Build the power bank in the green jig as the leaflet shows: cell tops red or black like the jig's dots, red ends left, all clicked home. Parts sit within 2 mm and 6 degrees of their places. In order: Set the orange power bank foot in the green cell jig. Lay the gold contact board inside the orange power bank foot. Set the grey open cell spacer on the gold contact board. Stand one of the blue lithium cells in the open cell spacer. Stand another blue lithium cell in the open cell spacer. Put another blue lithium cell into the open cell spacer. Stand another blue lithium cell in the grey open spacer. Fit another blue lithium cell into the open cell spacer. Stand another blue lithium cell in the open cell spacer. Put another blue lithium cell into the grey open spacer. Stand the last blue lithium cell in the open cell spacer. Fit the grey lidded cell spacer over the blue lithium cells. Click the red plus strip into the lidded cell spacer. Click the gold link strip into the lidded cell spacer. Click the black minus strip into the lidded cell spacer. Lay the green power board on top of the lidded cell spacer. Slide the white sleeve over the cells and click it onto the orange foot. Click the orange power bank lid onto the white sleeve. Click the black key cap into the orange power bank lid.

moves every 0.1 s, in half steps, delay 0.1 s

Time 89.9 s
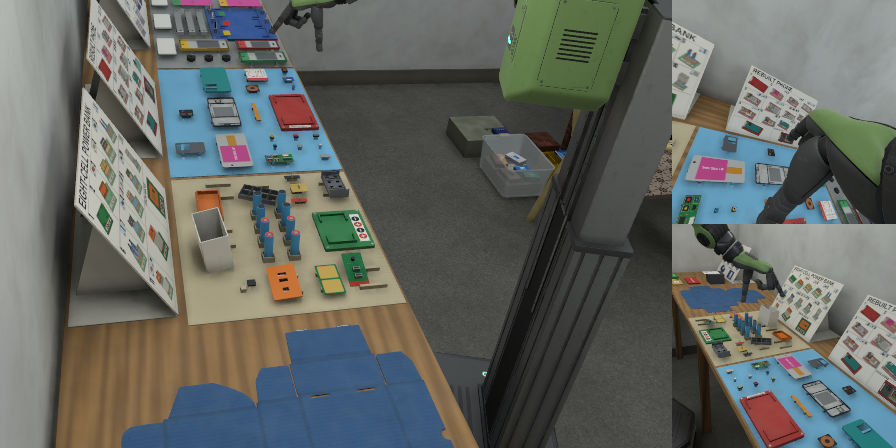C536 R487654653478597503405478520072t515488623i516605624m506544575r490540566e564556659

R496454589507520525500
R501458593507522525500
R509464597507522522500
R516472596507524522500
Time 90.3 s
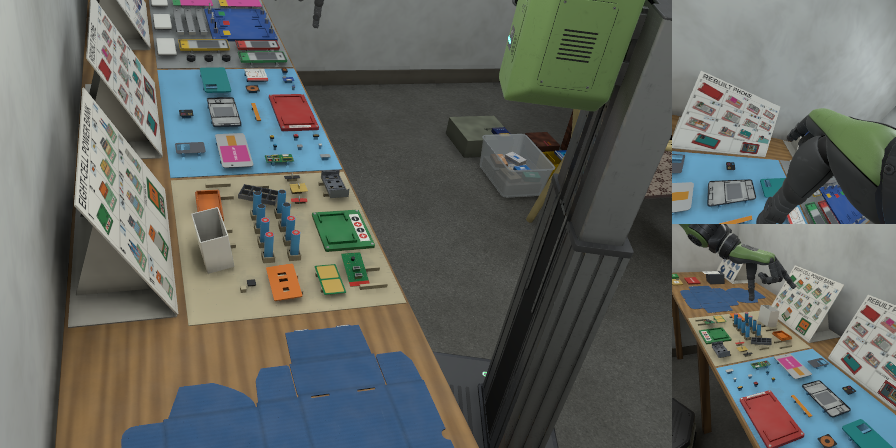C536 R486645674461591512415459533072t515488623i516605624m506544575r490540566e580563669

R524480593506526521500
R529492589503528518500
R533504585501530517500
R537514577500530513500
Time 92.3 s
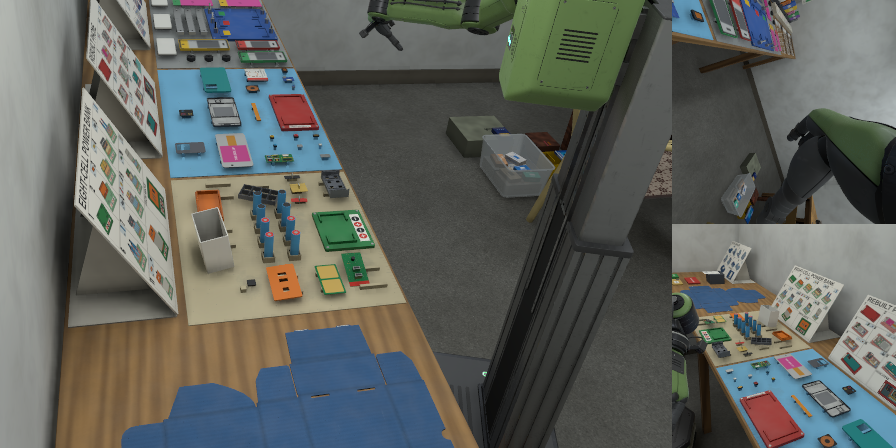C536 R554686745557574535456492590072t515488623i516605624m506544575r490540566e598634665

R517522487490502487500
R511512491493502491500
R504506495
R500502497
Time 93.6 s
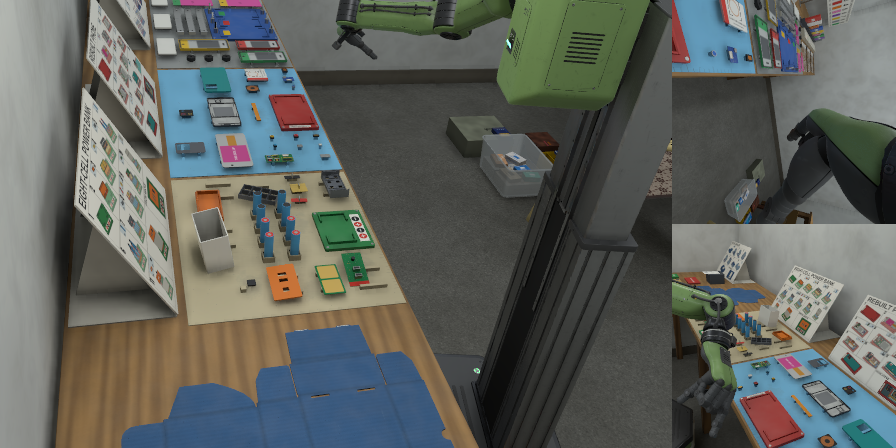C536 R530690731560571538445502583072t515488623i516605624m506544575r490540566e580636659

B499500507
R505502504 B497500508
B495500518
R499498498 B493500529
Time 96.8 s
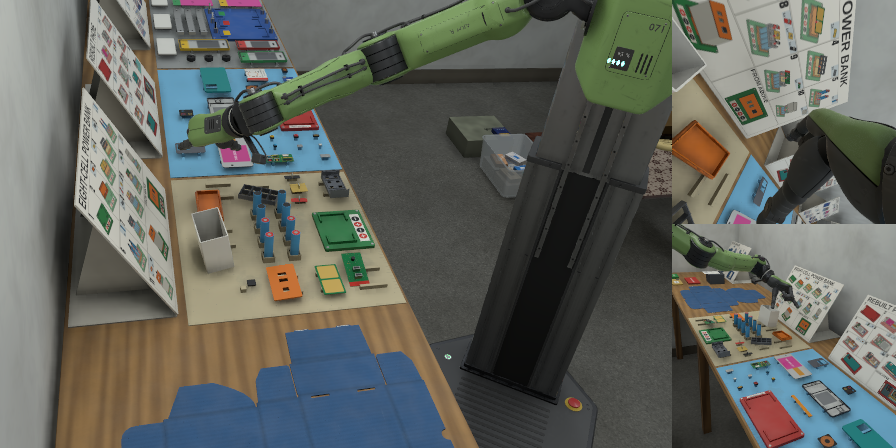C536 R447691576494571570401502489072t515488623i516605624m506544575r490540566e534636586

R501512494497498500500t500507501i499493501 B500500500
R500528487493494501500t500512501i499489501
R500542480488490501500t500513501i500488501
R500552477484488502500t500511498i500487493
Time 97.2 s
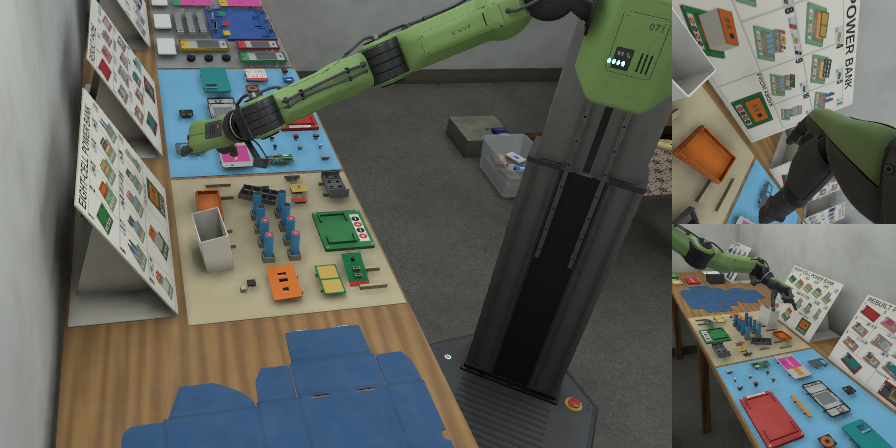C536 R447695574491573567401502485059t515496624i515596625m506544575r490540566e534638585

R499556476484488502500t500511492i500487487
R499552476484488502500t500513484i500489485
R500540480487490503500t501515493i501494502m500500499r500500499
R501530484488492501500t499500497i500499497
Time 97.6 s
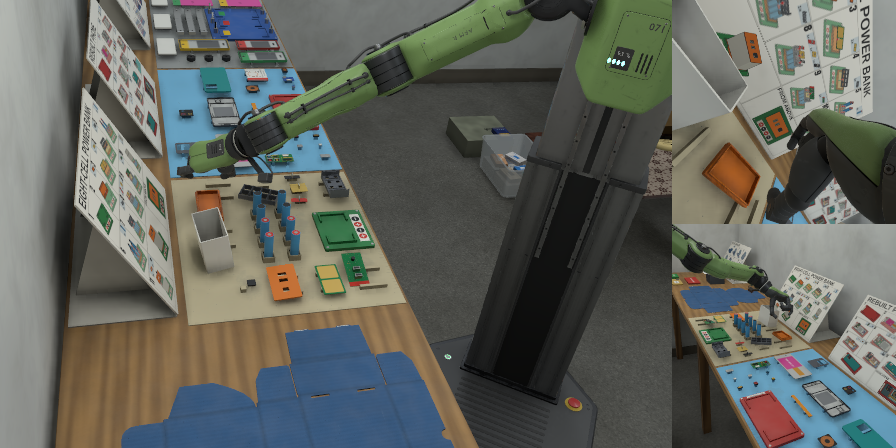C536 R447706568485581557403498477035t516513614i515580612m506544575r490540566e537641583

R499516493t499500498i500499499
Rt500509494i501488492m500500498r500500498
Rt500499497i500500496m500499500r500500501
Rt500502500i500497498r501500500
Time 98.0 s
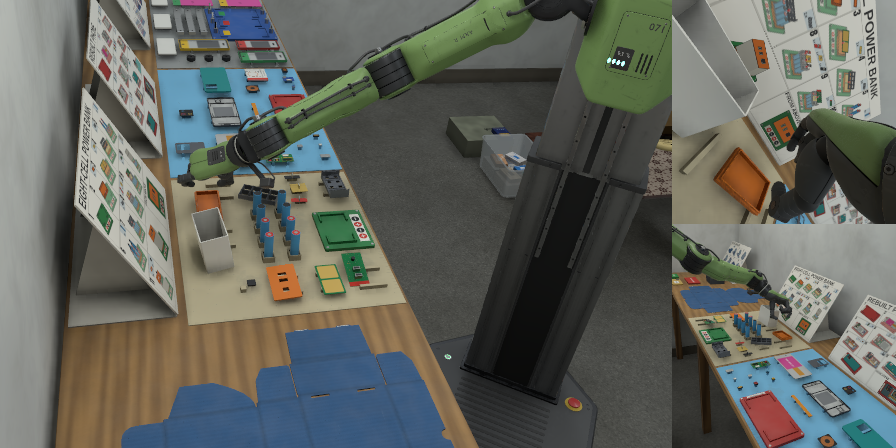C536 R447709567483583554403497474025t515519610i516574611m506544573r490540565e538643583

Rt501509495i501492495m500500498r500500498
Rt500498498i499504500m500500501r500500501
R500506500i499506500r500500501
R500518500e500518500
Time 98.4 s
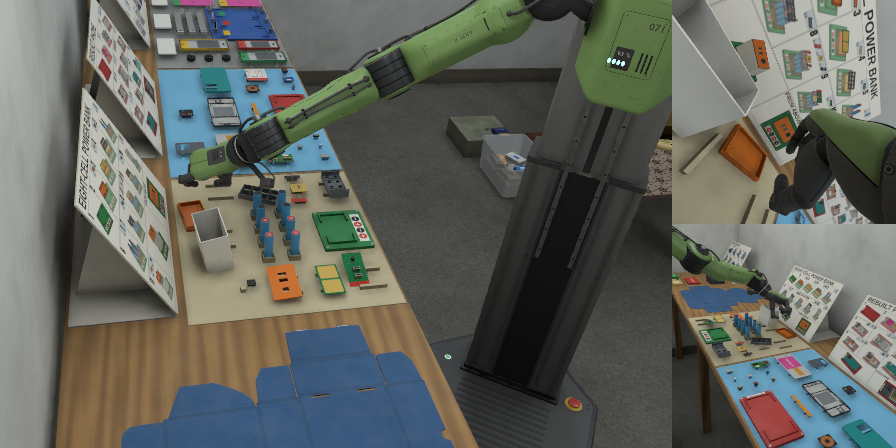C536 R447710567483583554403497474022t516521608i516573608m506543573r490540565e538643583

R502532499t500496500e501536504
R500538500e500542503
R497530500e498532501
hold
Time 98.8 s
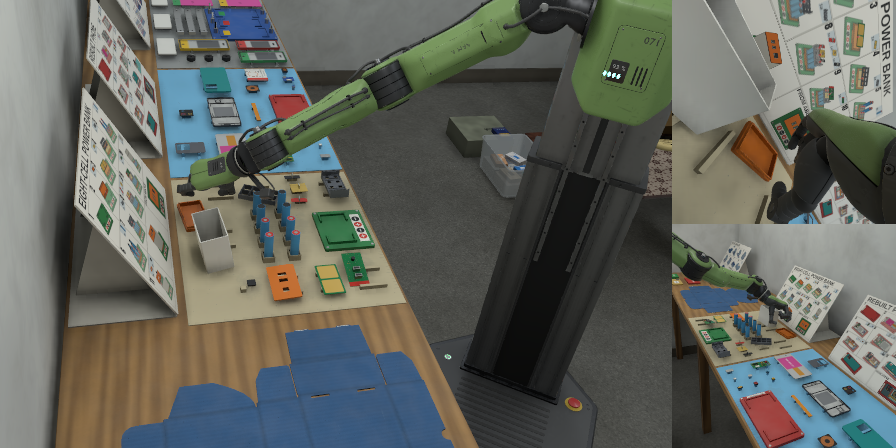C536 R447716567483583554403497474031t515515609i516579609m506543575r490540566e538649583

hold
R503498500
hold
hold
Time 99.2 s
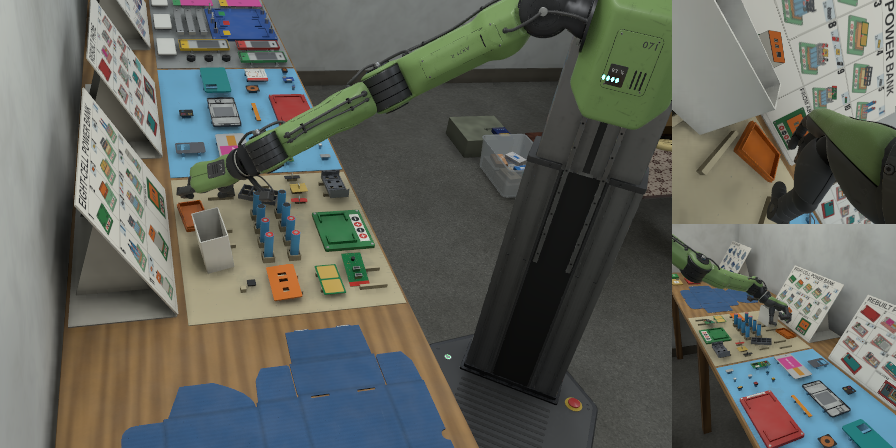C536 R447717567483583554403497474031t516515608i516579609m506543575r490540566e538651583

R493492498503496500500
R486482495504492502500
R479472493507490502500
R475468491508488501500
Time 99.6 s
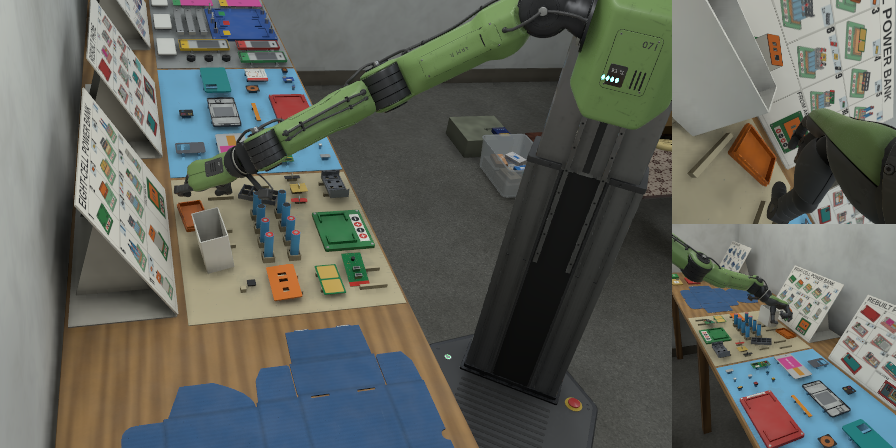C536 R445715566480581555405497470031t515515608i516579609m506543575r490540566e537650583

R478472494507490502500
R485480497504492502500
R492488496
hold
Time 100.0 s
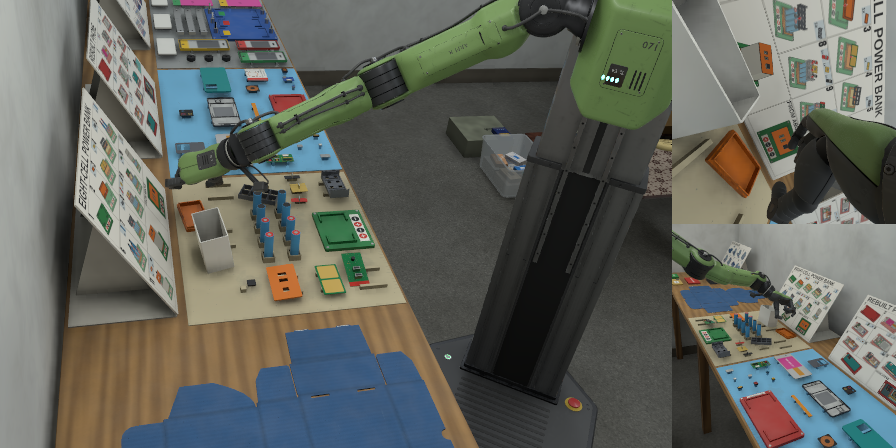C536 R440710565475579557407497464031t515515608i516579609m506543575r490540566e535648582

hold
hold
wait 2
R500510500e500510500
R500526500e500526500
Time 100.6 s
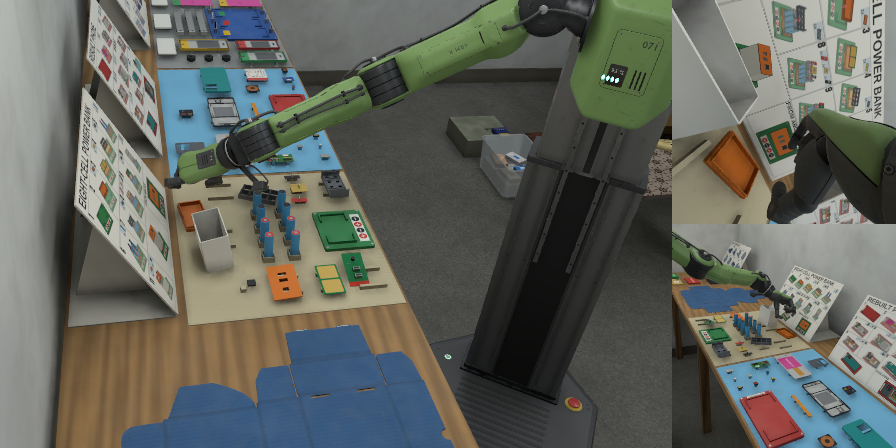C536 R440710565475579557407497464031t515515608i516579609m506543575r490540566e535648581

R500538500e500538500
R500540500e500540500
R500530500e498532501
R500512500e498516501
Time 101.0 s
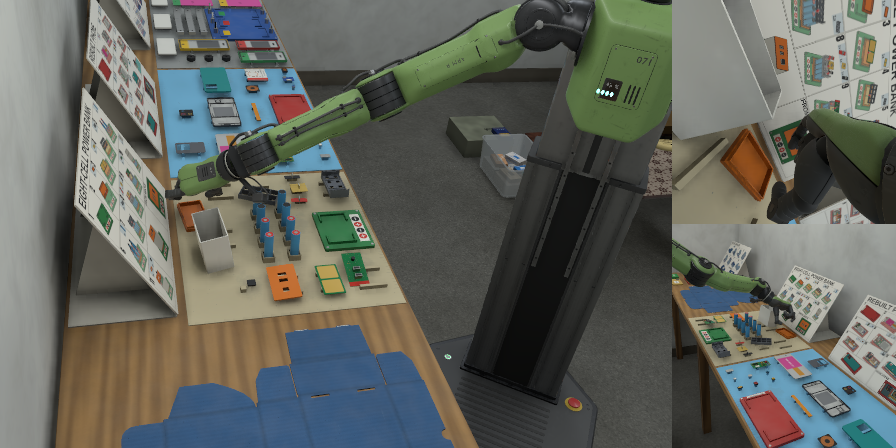C536 R440718565476579557407497464031t515515608i516579609m506543575r490540566e535655581

Re500504500
hold
hold
hold
R498528501499498496500
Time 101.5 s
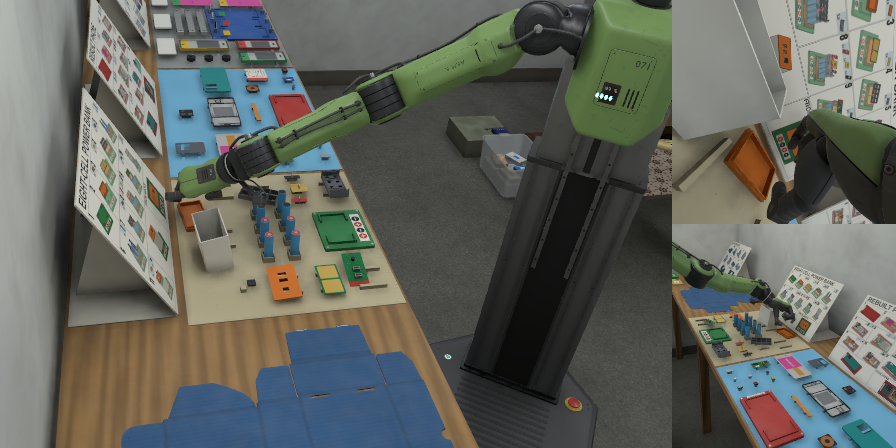C536 R440718565475579557407497464031t515515608i516579609m506543575r490540566e535656581

R497552502497496492500
R497546500495496494500
R499526498496498498500
R501514502497500500500
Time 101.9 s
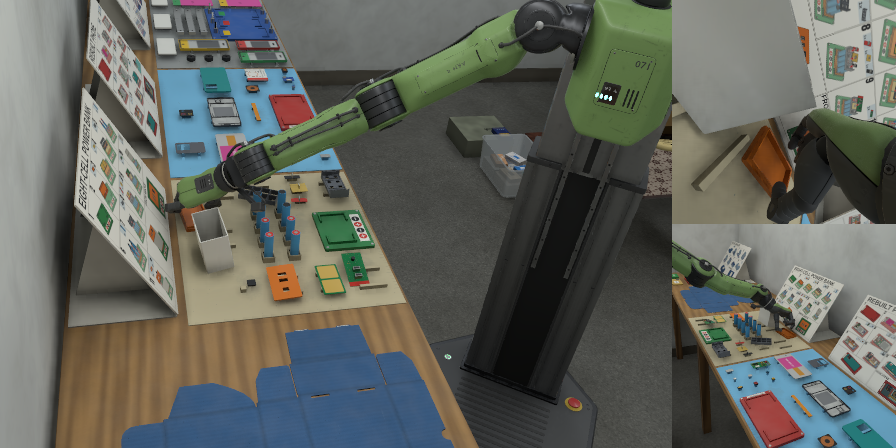C536 R440726565478581554408500462031t515515608i516579609m506543575r490540566e535657574

R501510502497500500500
hold
hold
hold
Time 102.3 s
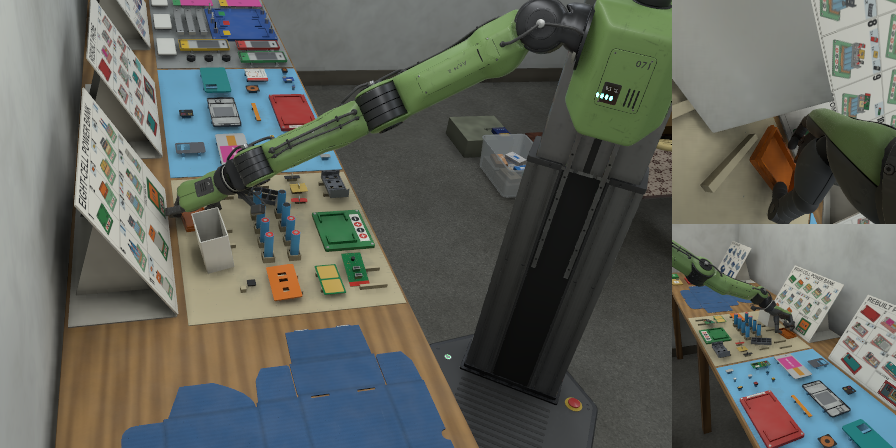C536 R440728565478582553408500461031t514515608i516579609m506543575r490540566e535657572

Ri501496498
Ri501495499
hold
Ri500495500
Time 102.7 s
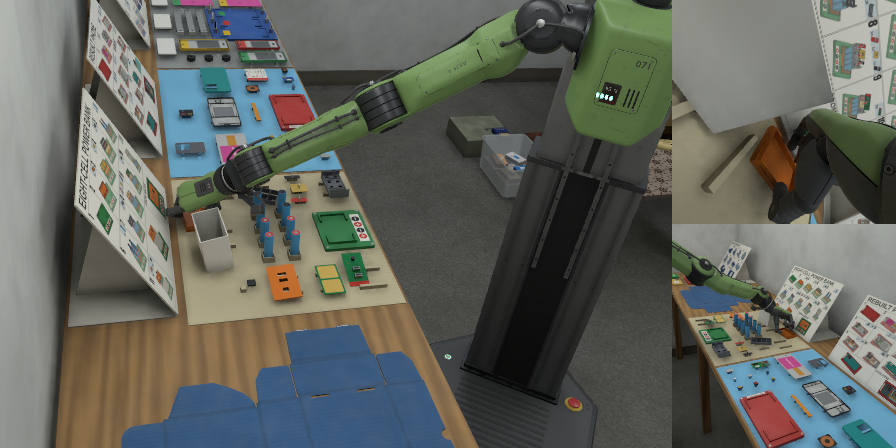C536 R440728565478582553408500461030t514515608i516575608m506543575r490540566e535657572

Rt502502500i500499499
Rt502505500i501497499m500500498r500500498
Rm500500497r500500497
R500496500501500502500t502505499i501496499
R500488500504500502500i500496499m500500497r500500497
R500478500505500504500m500500497
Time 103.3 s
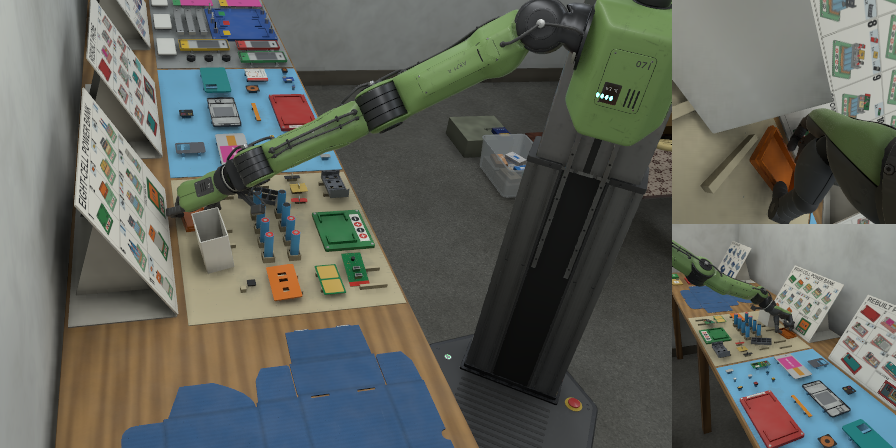C536 R440728565478582553408500461028t514515608i517575607m506543572r490540564e535657573

R501470502505502504500t500505499i500495499m500500497r500501498
R503478500504502502500t501506498i501494499m500500497r500501498
Rt501505498i501495499m501500497r500501498
Rt501501499i500498501m500500506r500499505
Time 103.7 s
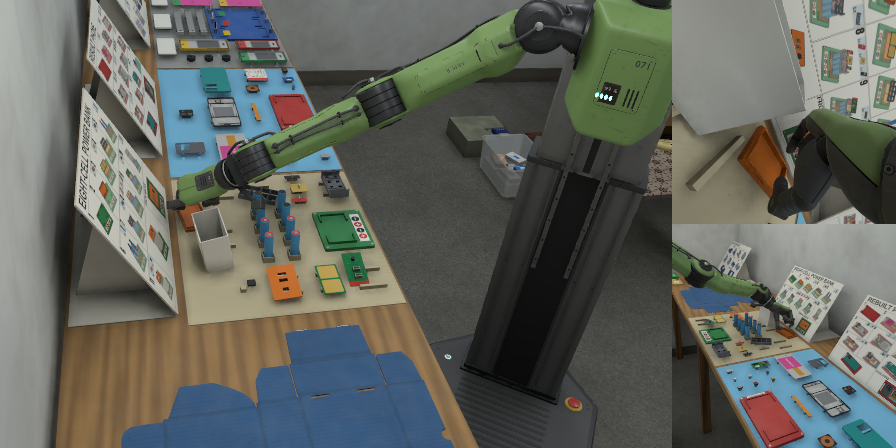C536 R440723565477580556408499462021t516521607i517570606m506543568r490541561e535657577

Rt500501500i500497501
Rt500502501i500497502
Rt500504501i500496501
Rt501504500i501495500
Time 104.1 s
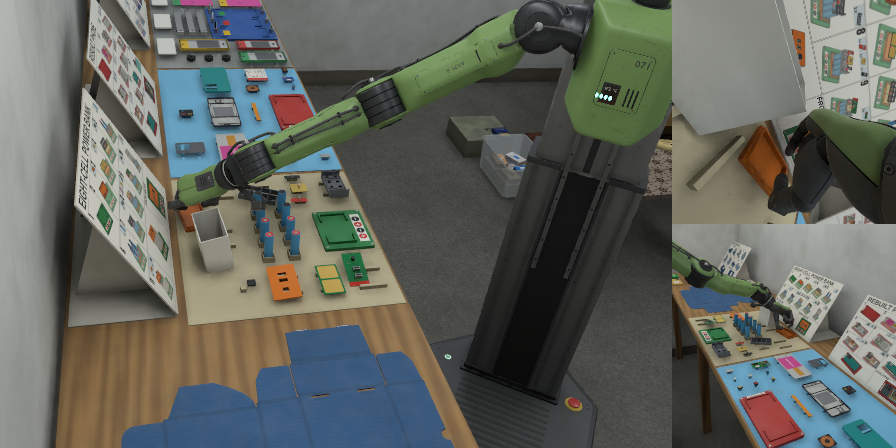C536 R440723565477580556408500462016t517524606i517566607m506543574r490540565e535657577

Rt501505500i501495500
Ri501495500
Rt500504500i500495500
Rt500503500i500495500
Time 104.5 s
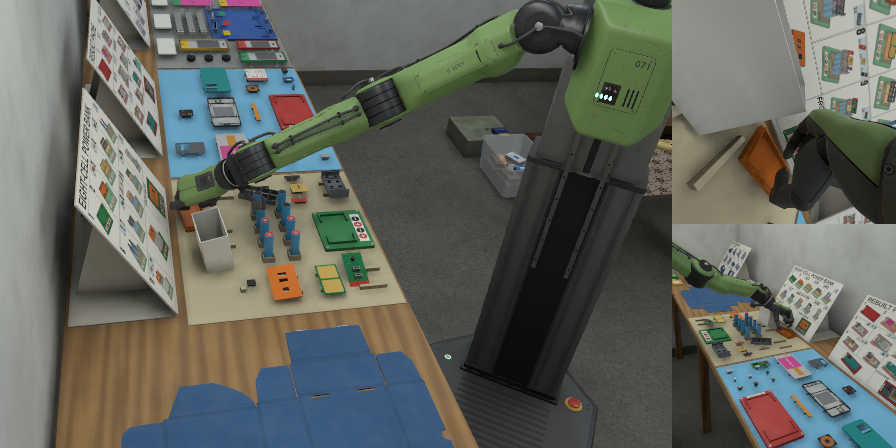C536 R440723565477580556408500462008t518529607i518560608m506543574r490540566e535657577

Rt500503500i500495500
Rt500504500i501495500
Rt500504500i501495500
Rt500504500
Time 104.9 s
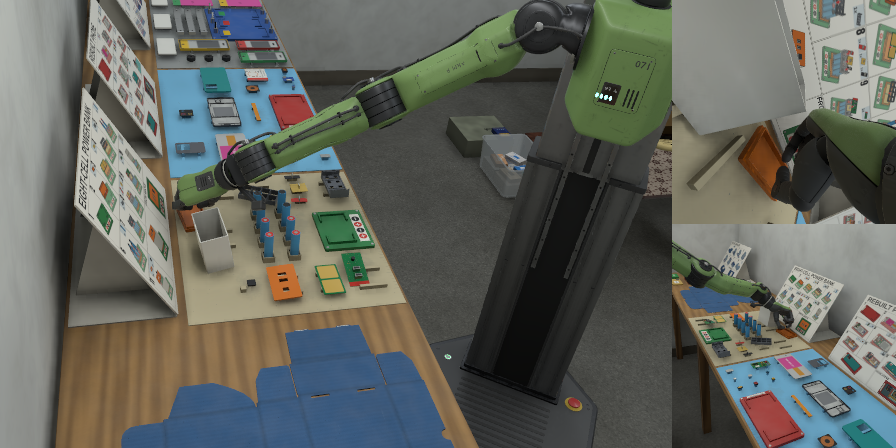C536 R440723565477580556408500462002t518533607i519555608m506543574r490540566e535657577

R500496500t500504499i500498499
R500490500501502502500
R500480500503502500500t500503500
R499470498507504499500t500504500
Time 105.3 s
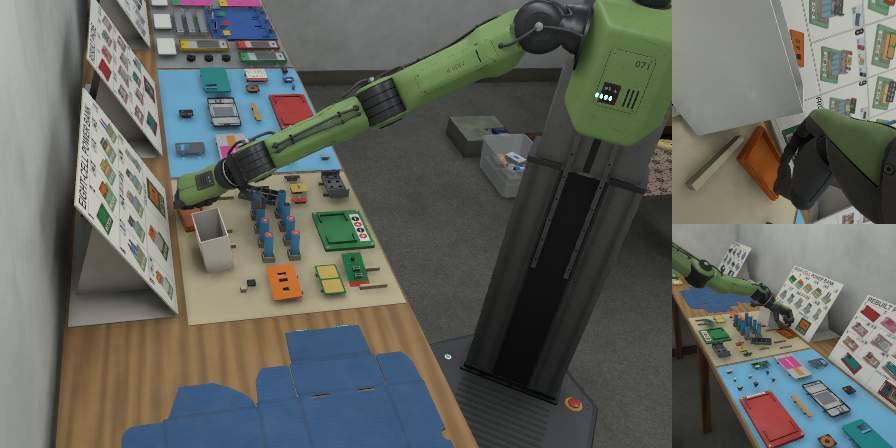C536 R440723565477579556407500462000t518538606i519552608m506543574r490540566e535657578

R499470498506506498500i500499500
R499482498t500502500i500499500
Rt500502499i500497499m500500498r500500499
Rm500500497r500500497
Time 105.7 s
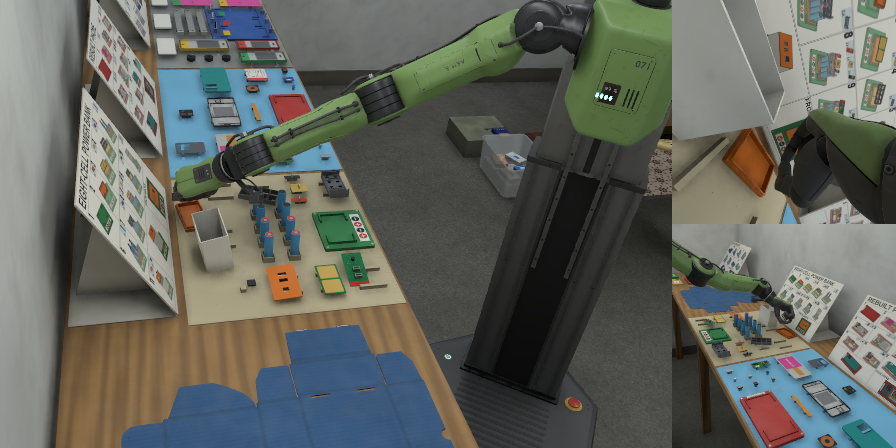C536 R440717565479578560406502465000t517540607i519552608m506543574r490540566e534656578

Ri501497498m500500497
Rm500500497r500500497 B500500497
Rm500500497r500501498 B500500485
B500500467
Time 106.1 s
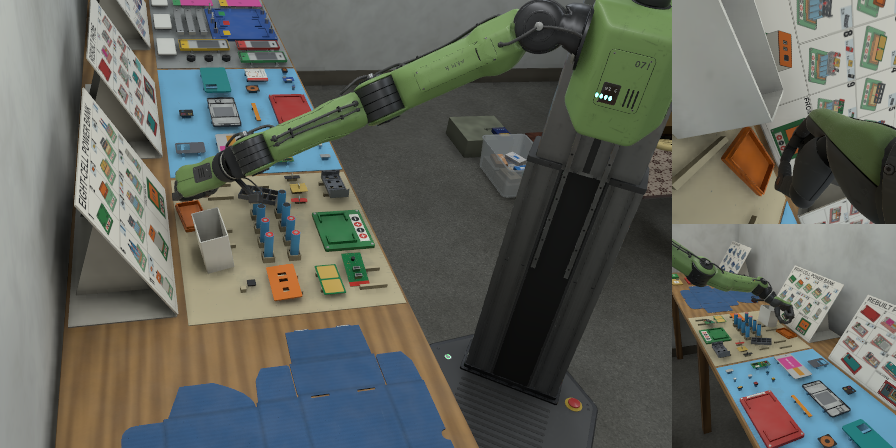C536 R440717566480578560406502466000t517540607i520551608m506543570r490540562e534656578

R501500504r500501499 B500500451
R501500507 B500500443
Rm500500499 B500500445
R500500500500500500500 B500500455
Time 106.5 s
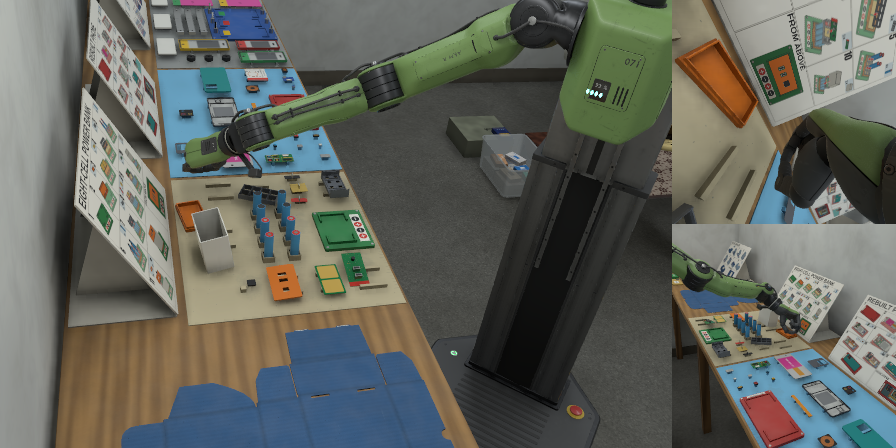C536 R441717599489577562402502481000t517540607i520551608m506543569r490541561e536656593

B500500472
R501498494r500500499
R502498493
Ri500498499
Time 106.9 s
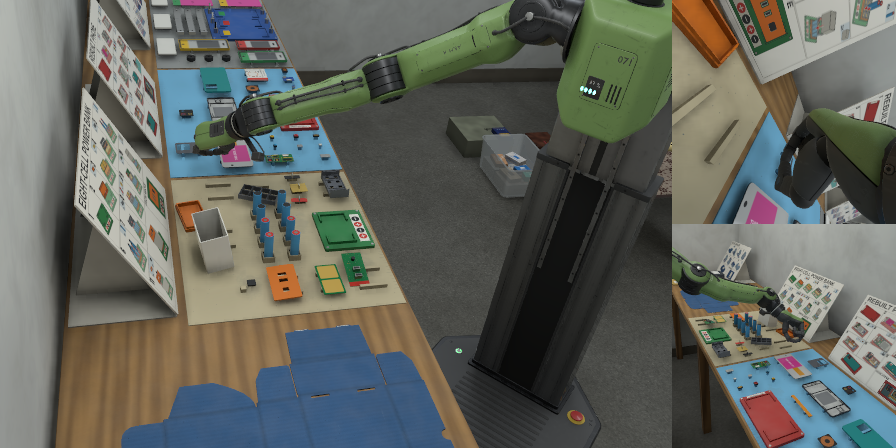C536 R444717613493578563401502488000t517540607i520551608m506543568r490541561e539655604

hold
Rt500501499
hold
hold
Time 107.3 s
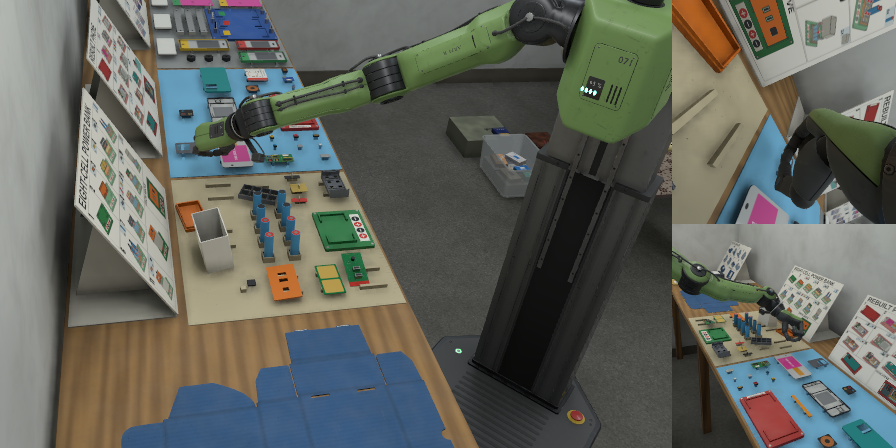C536 R444717612493577563401502487000t517540607i519551608m506543568r490541560e539656604

R498496481499498498500t500501499i500500499
R497492460497494500500t500493502i499509501m500500502r500499502
R495488441496492498500t498482503i497522502m500500505r500499504
R495484428496490498500t498476502i496527501m500500505r500499505
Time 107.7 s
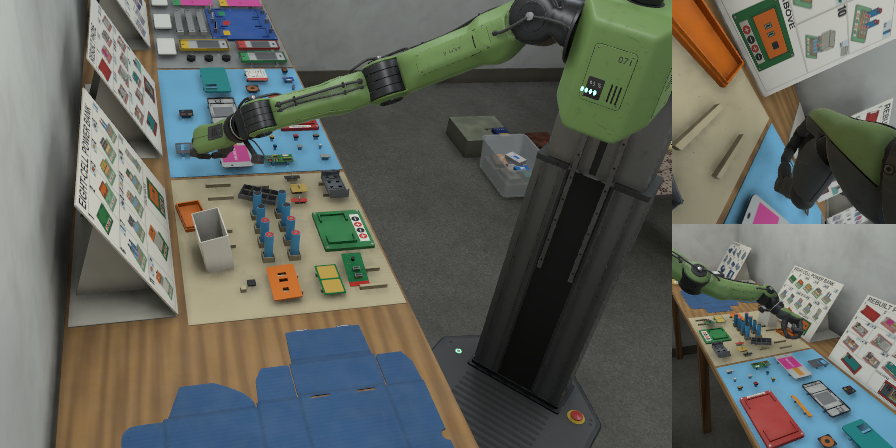C536 R443716606492578562401502484000t517537607i519556608m506543569r490541561e539656602

R493482416493486498500i497521500m500500504r500500504
R491480411493484498500t500489500
R493480409492484499500t500496500i500503500
R493482409490484500500
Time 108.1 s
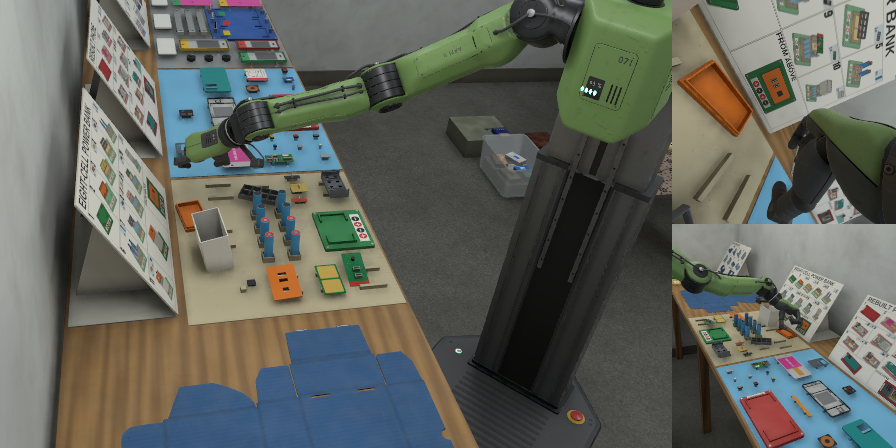C536 R441712588487581557403503474032t515515609i515580609m506543574r490540566e538657596

R493482416493486501500t500500499i500499500
R494484426493486501500
R495488441494490502500
R495492458496492501500
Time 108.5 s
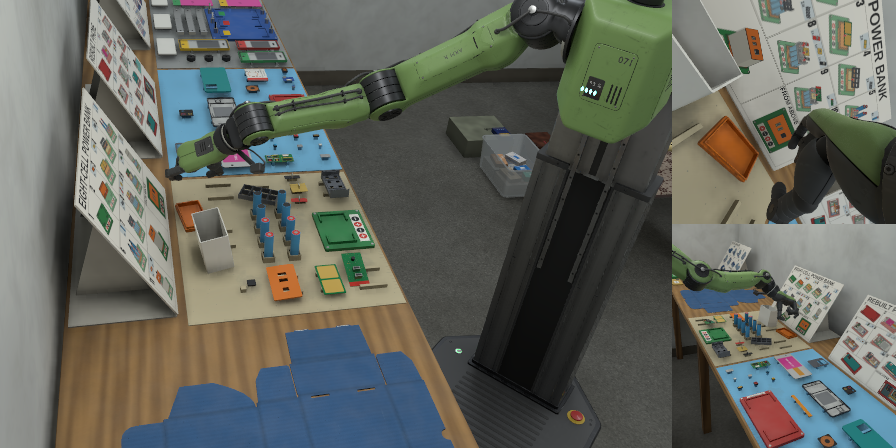C536 R439709570481584550407500464032t516514608i515580609m506543574r490540566e537657588

R498496478
hold
R502500499
hold
R500502500
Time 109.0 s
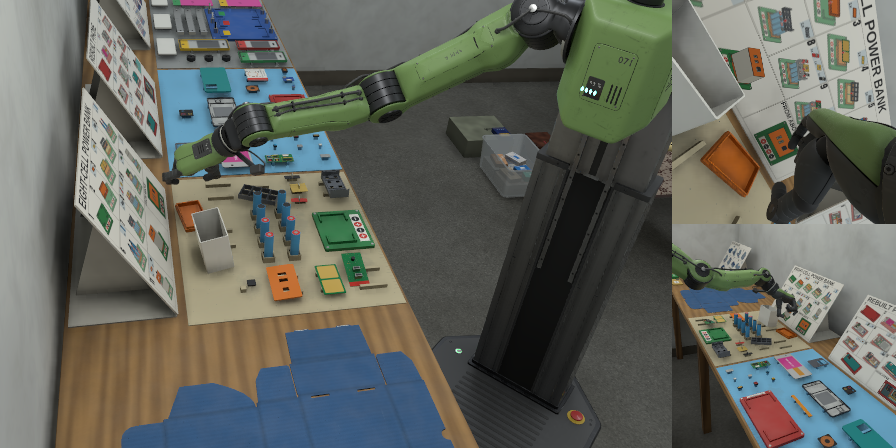C536 R439708566479585549408500461032t516514608i515580609m506543574r490540566e537657585

R500510500e500510500
R500526500e500526500
R500540500e500538500
R499544498e500542500
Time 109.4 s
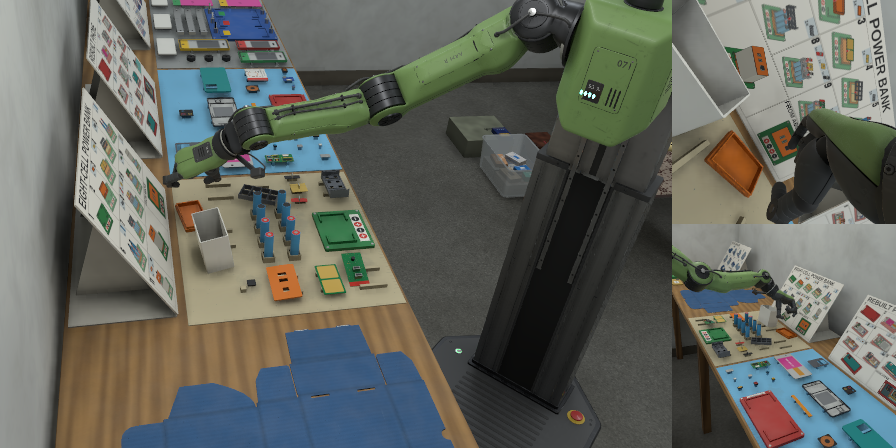C536 R439711566480585549408500461032t516514608i515580609m506543574r490540566e537660585

R499538498e500540500
R499524498e500526500
R500506500e501508502
hold
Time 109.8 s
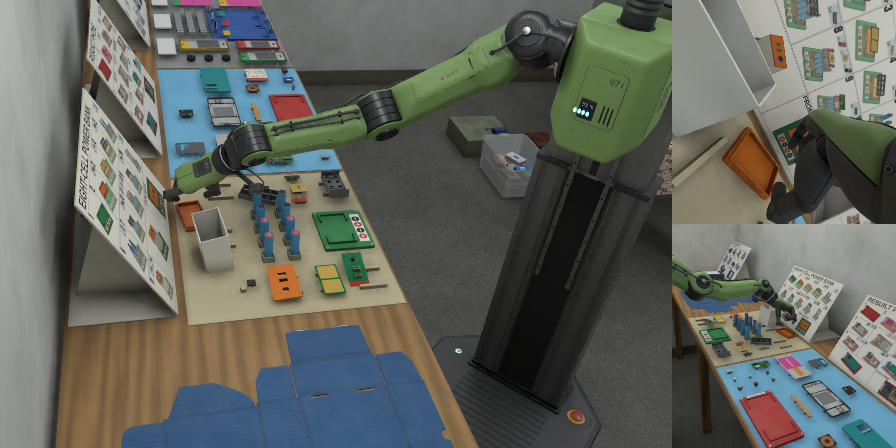C536 R439719566480585549408500461032t516514608i515580609m506543574r490540566e536668585

hold
hold
hold
R501528494497496500500
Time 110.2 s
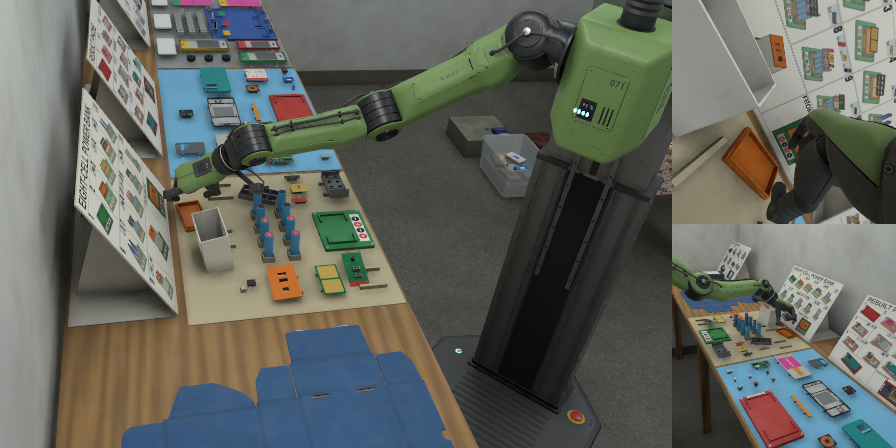C536 R439719566479585549408500462032t516514608i515580609m506543574r490540566e536668585

R503550490496494498500
R502544493496496498500
R500526497497498500500
R500514500
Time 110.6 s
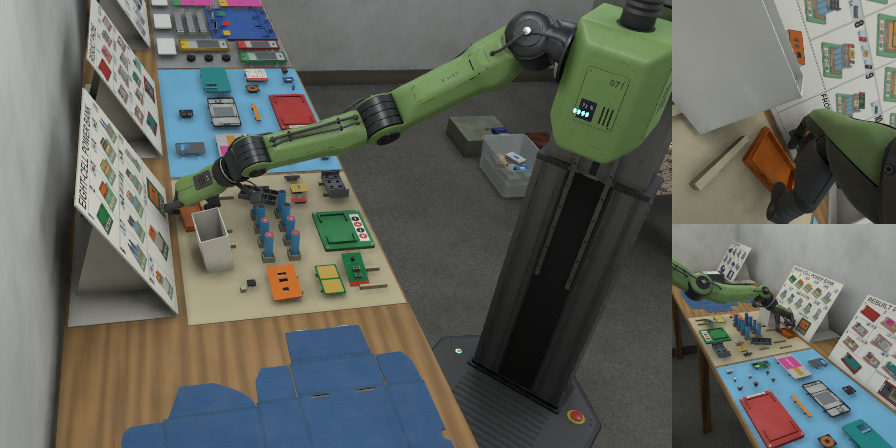C536 R439727565479586546409500459032t516514608i515580609m506543574r490540566e537669582

R500510500497500500500
hold
hold
hold
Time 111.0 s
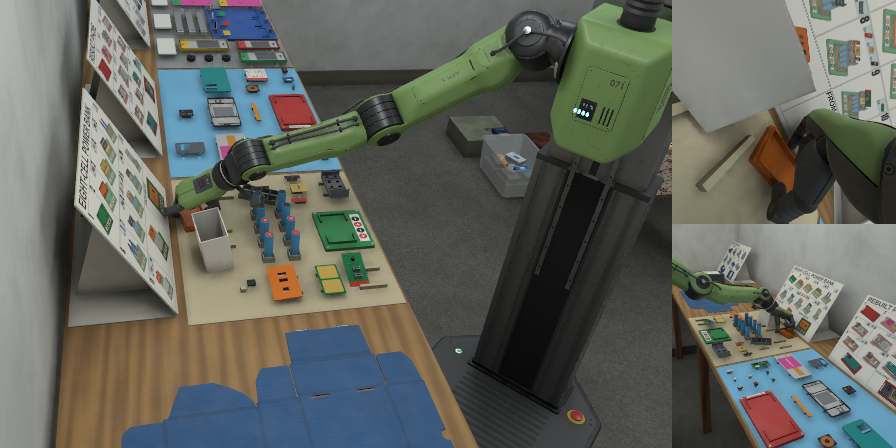C536 R439729565479587545409499459032t516514608i515580609m506543574r490540566e537669581

R500500500t500501500i501495499
hold
hold
Rt500502500i500501500
Rt500506499i500497499m500500498r500500498
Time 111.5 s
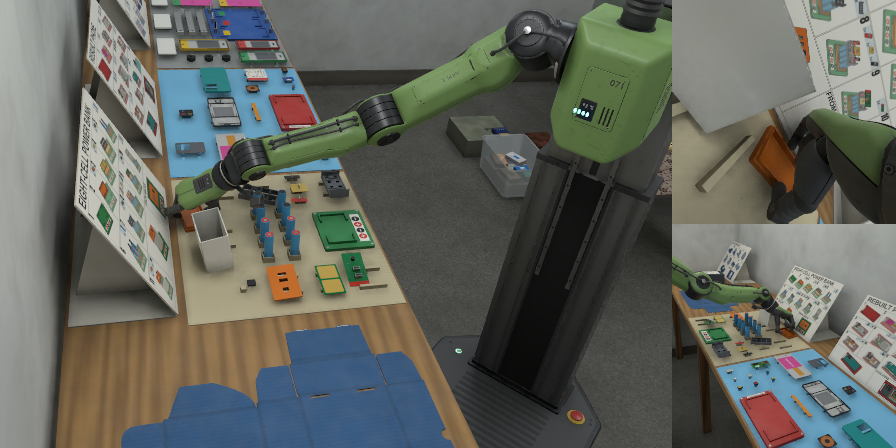C536 R439729565479587545409499459031t515514608i516577608m506543574r490540566e537669581

Rt501509498i501494498m500500497r500500497
R500496500i501492498m500500497
R500490500503500500500m500500497r500500497
R501480502m500500497r500500497
